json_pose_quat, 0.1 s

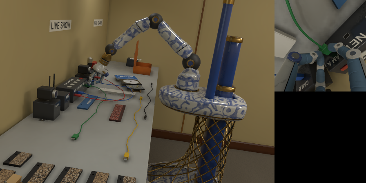R 665 44 54, 41 7 -91, 89 21 41, 12, tips 0 -3 141, 26 12 148, -9 6 147. Base. Camera 254 1697 508, 7 -96 -27, -99 -10 12
{"arm": {"position": [0.665, 0.044, 0.054], "rotation": [0.140, 0.608, 0.765, 0.159], "gripper": 0.012, "thumb": [0.000, -0.003, 0.141], "index": [0.026, 0.012, 0.148], "middle": [-0.009, 0.006, 0.147]}, "base": [0.000, 0.000, 0.000]}

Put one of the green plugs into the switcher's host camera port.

{"arm": {"position": [0.666, 0.044, 0.053], "rotation": [0.141, 0.608, 0.765, 0.158], "gripper": 0.011, "thumb": [0.000, 0.017, 0.126], "index": [0.004, 0.013, 0.139], "middle": [-0.008, 0.005, 0.147]}}
